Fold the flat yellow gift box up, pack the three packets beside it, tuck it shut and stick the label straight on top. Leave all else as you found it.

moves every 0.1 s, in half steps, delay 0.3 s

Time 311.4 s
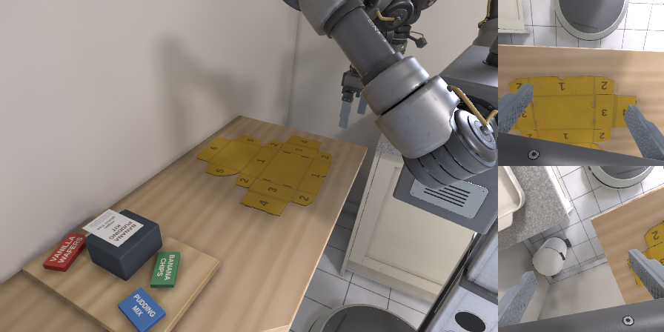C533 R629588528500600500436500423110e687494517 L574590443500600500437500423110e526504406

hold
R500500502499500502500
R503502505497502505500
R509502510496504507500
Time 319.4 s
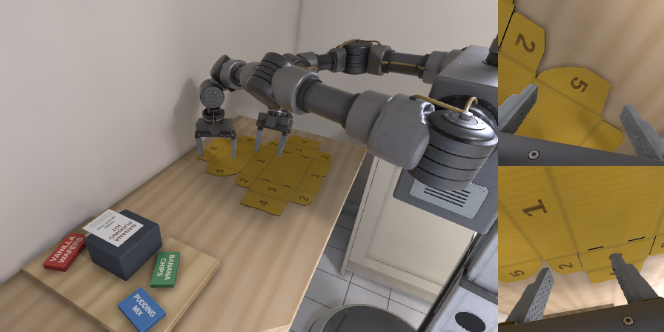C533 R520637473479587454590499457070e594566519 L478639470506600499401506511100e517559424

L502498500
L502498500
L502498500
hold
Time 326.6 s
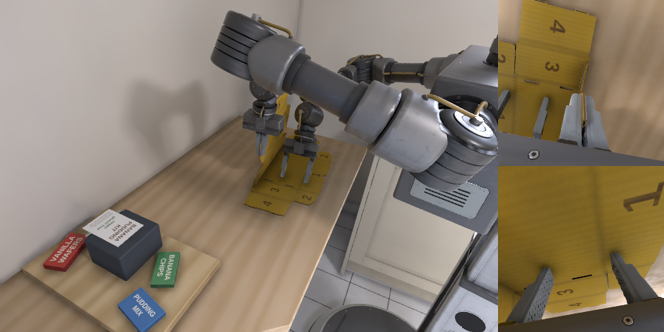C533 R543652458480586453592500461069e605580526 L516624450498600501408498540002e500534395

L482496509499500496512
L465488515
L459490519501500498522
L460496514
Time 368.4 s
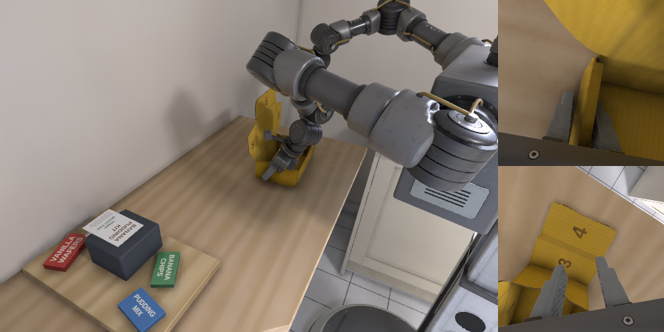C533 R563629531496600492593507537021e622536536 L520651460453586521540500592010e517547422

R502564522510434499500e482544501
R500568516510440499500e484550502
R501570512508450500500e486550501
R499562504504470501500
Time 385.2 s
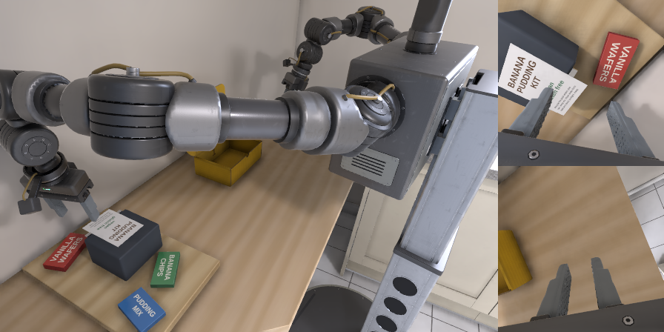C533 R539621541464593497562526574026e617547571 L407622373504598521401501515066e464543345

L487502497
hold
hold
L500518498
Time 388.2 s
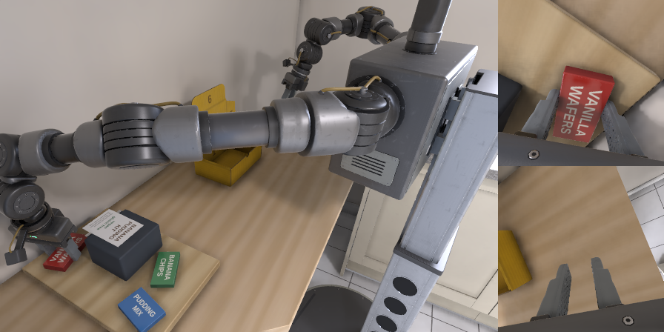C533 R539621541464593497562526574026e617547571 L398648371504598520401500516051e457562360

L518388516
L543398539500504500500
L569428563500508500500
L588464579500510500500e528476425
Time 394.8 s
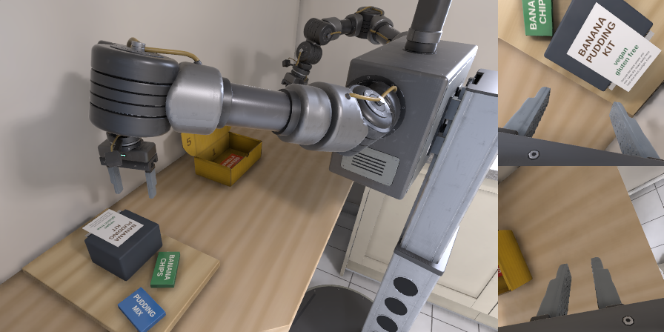C533 R538622539465593496560526575026e616547570 L439617389499600496401500515073e469536339

B470499542
B483500523
R496510516 L494500516
R496510516 L492500517
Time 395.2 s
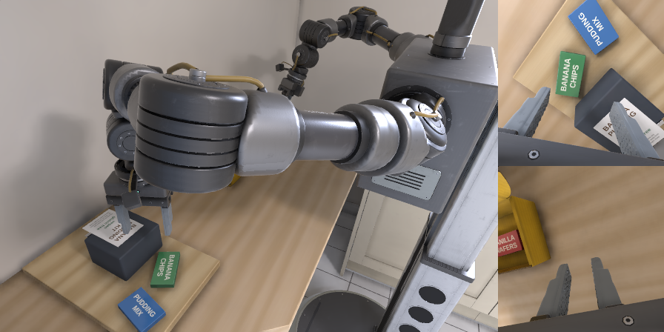C533 R533620518465593492549525584026e604547561 L458617354499600497400499500073e493536312

hold
hold
hold
hold
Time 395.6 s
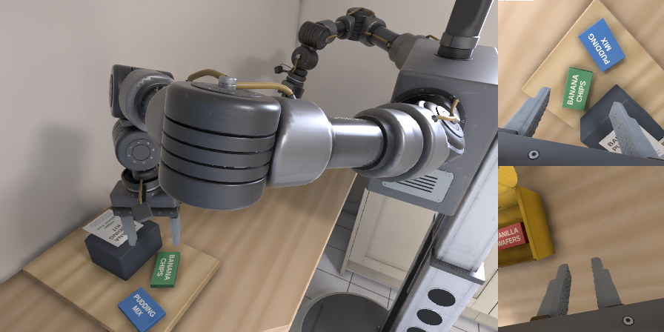C533 R532622519466593491548526584026e604547561 L458617355500600496400500499073e495536310

hold
hold
hold
hold
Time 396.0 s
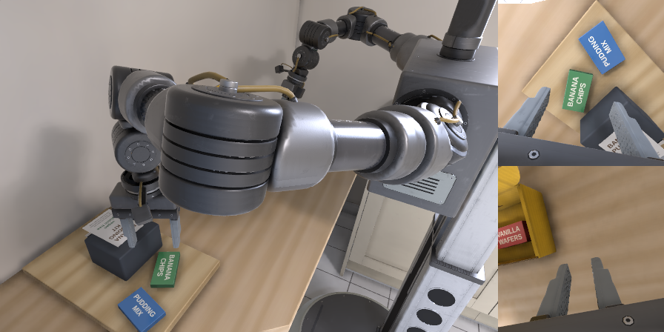C533 R533621518465593491548526584026e604547561 L459617353500600497400500498073e495536310

L501524504506500500495
L502550516513498501500
L500580525518498499500
L497594530521498501500
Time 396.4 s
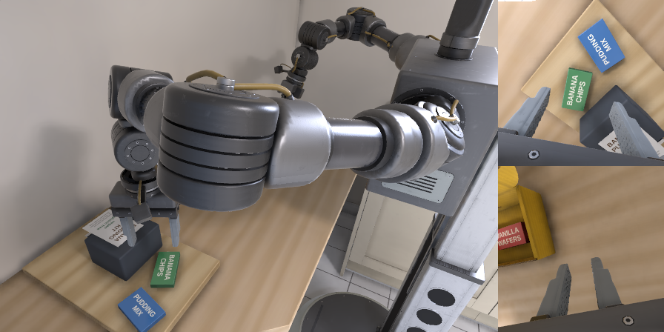C533 R533621518465593491548526584026e604547561 L459619354500600498400500499073e495537309

L500596523518498499500
L502586516515498500500
L502570508
L501552504
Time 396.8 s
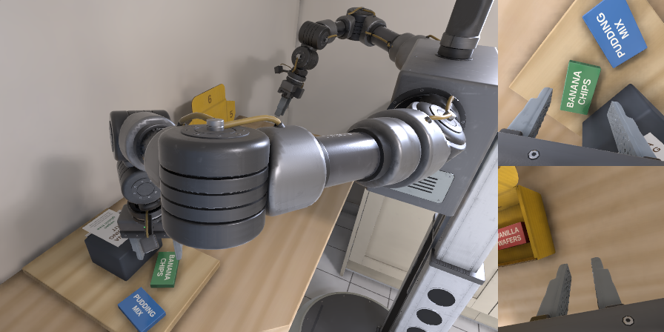C533 R533621518465593491548526584026e604547561 L458637359500599511400500497068e494547307

L499528502
hold
hold
L502498500500500500487
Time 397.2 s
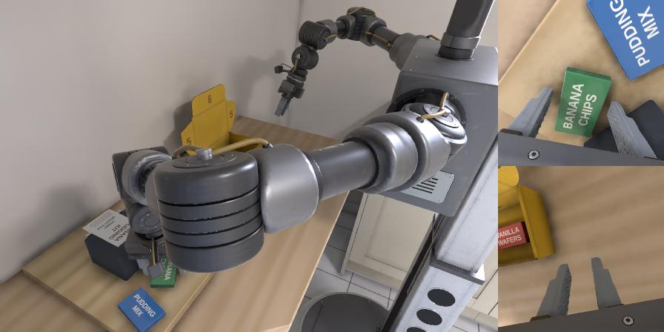C533 R533621518465593491548526584026e604547561 L459648360500599514400500496068e493553307

Le501510498
hold
hold
hold
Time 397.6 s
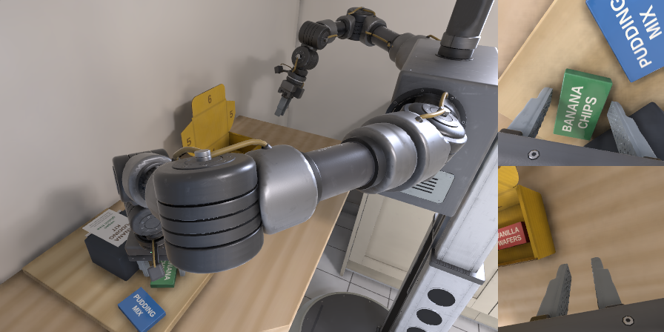C533 R533621518465593491548526584026e604547561 L459648360499599514400500496062e493553307

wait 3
L500500500500500500497
hold
hold
L500498500500500500497
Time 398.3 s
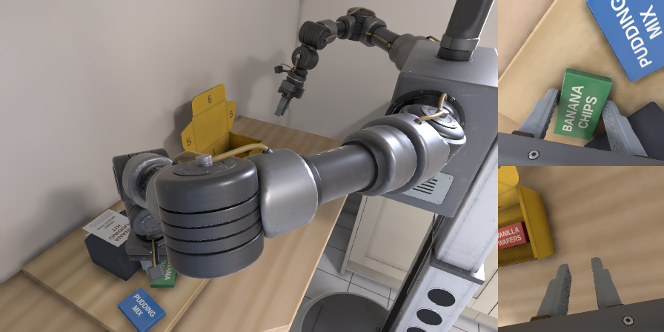C533 R533621518465593491548526584026e604547561 L459648360500599514400500496055e493554307

hold
L500500500500500500497
hold
hold
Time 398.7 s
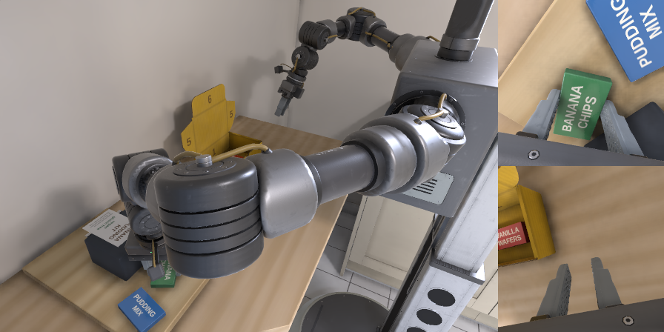C533 R533621518465593491548526584026e604547561 L459648360500599514400500496050e493554307

L500486500
L500464500
L500434500
L502408500
L504394517500502500500
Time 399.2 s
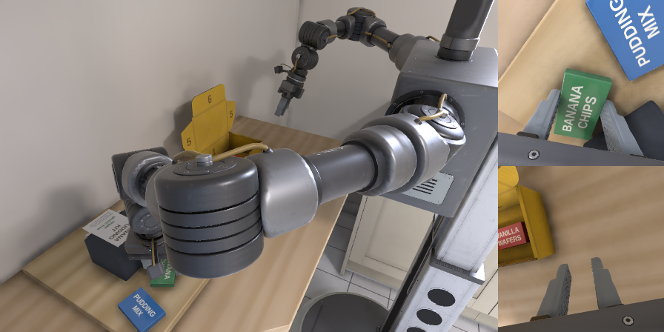C533 R533621518465593491548526584026e604547561 L458645360500599514400500496049e494553306

L507396546500506500500
L510422580500512500500
L513462610500516500500e462460578
L518490628500518498500e455468598
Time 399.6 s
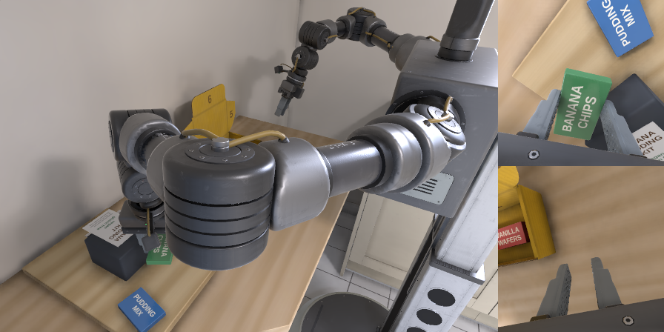C533 R533621518465593491548526584026e604547561 L460623366499599515400499499049e495546307

L519504633500518498500e455478608
L519506631500518500500e462486611
L519502631500518502500e469488615
L519502631500518500500e475494620
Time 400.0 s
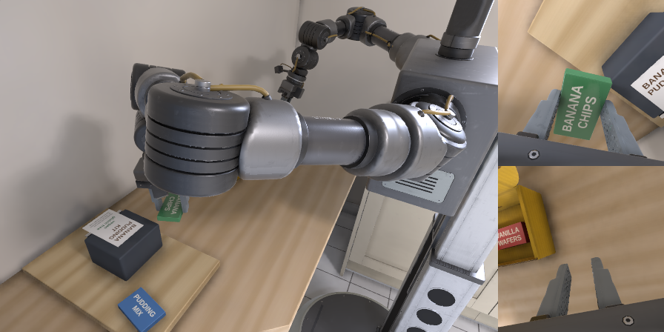C533 R533621518465593491548526584026e604547561 L462620389502599514401500510049e486539325

L519504633502518500500e482496624
L521504633502518500500
L525506630500518500500
L532506628500518500500
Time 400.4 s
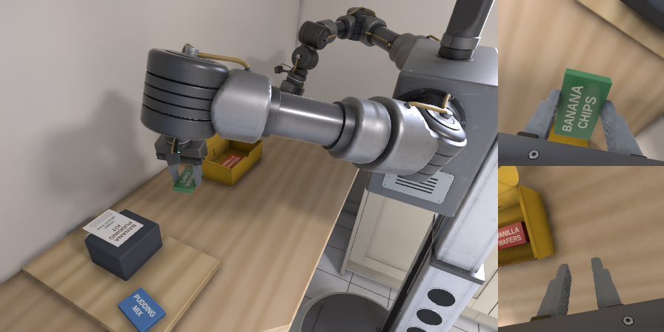C533 R533621518465593491548526584026e604547561 L466621416503599513403500523049e481537350

L540506624502516501500
L547508622502516501500e523502616
L553510621500514502500
L557512618500514500500
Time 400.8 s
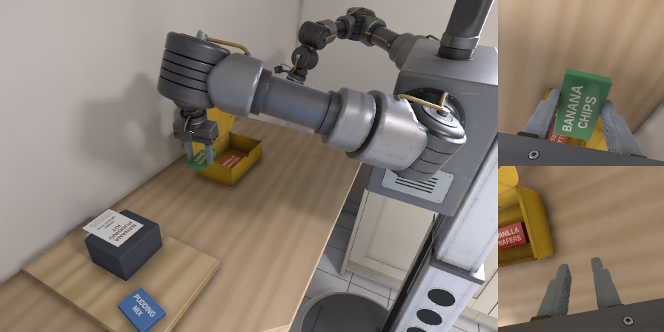C533 R533621518465593491548526584026e604547561 L472622443505599513406500535049e482538376

L558516615502514500500
L550534599502512500500
L534566570500508502500
L518588539
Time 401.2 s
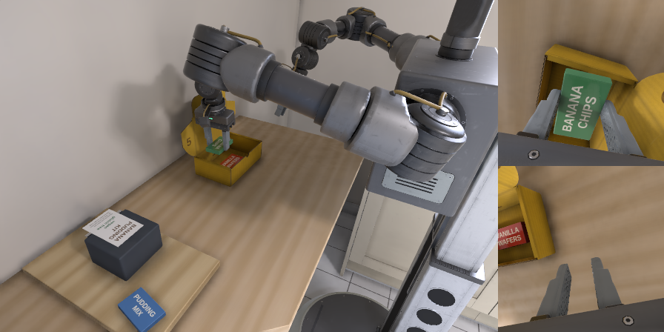C533 R533621518465593491548526584026e604547561 L485626470507599512411500546049e489540400

L505590513
L500572500502500500500e497544505
L499550496e501528504
L500528498500500500514
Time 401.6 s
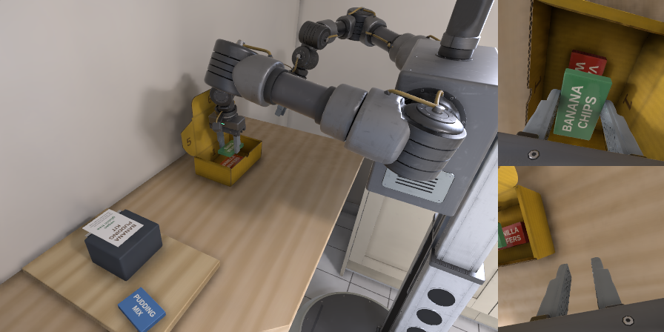C533 R533621518465593491548526584026e604547561 L489641478506599512412500548049e494552412

hold
hold
hold
L500486498
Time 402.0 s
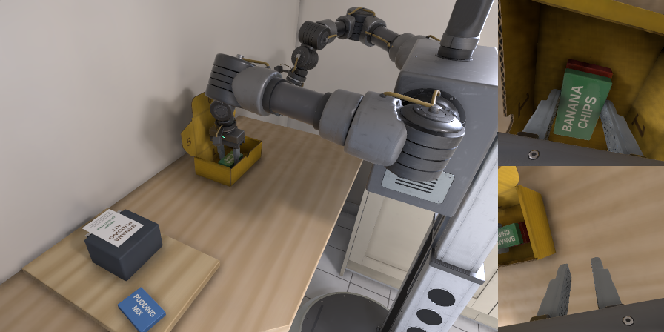C533 R533621518465593491548526584026e604547561 L489648478507599512412500548063e494556413

L500462498
L500430498
L499402494
L487400472500490500516
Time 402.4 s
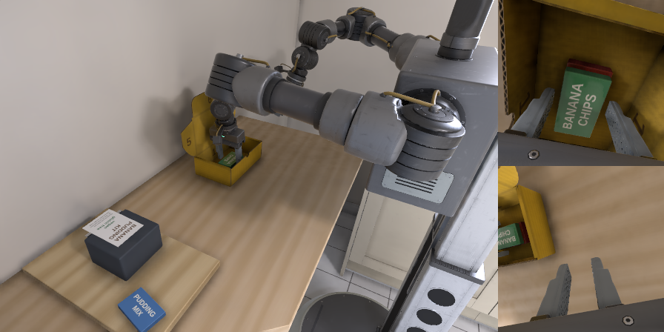C533 R533621518465593491548526584026e604547561 L488645477507599512412500548063e494554412

L467426434498476499500
L451454403496466499500e461464413
L443474389493464498500e461474403
L444484386493462498500e465486402
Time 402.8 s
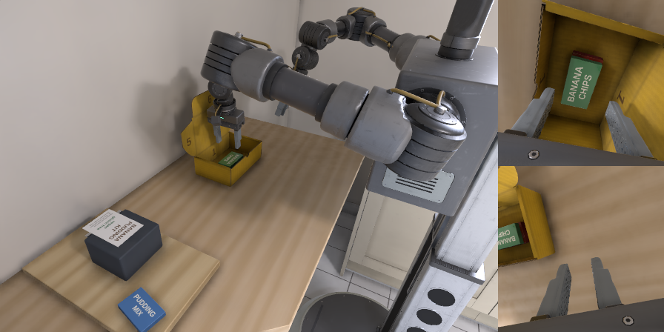C533 R533621518465593491548526584026e604547561 L486627472505599512409500541073e491542404

L448486383494460500500e470488398
L454488382494462500500e480474398
L459490380496464499500e487474398
L470496380496466499500
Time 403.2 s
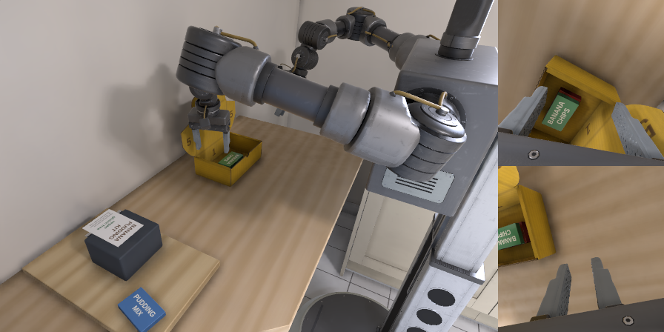C533 R533621518465593491548526584026e604547561 L474622448503599510401502515079e483538383

L476502374495468497500
L481504375495470497500
L483506374494470500500e505502396
L485506374494468500500e514488400
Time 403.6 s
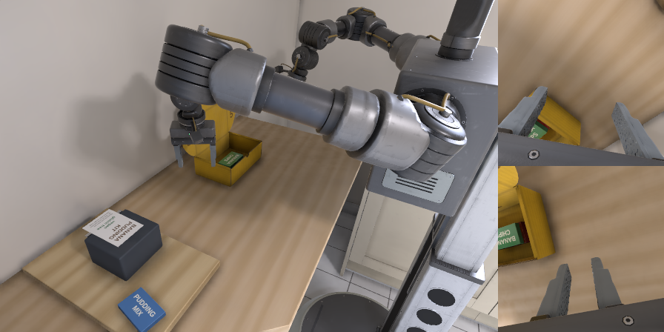C533 R533621518465593491548526584026e604547561 L467621423502600507401503490079e481535361

L485506376496468499500e519490404
L485506376496470499500e523502401
L485506374496470499500e525514403
L485506374496470499500e528516408
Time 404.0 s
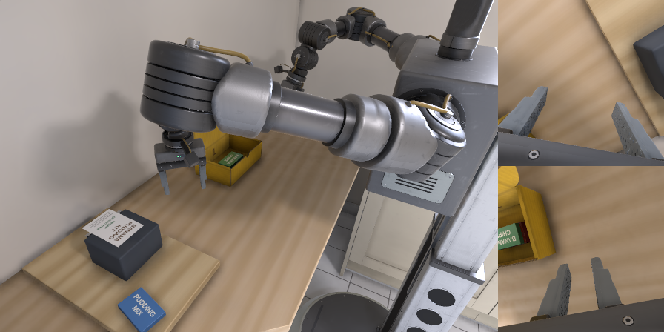C533 R533621518465593491548526584026e604547561 L464622397502600505405503467079e483535339

L487506373494470500500e532516414
L485506376494470500500e535518419
L485506374496470499500
L486506378496470499500
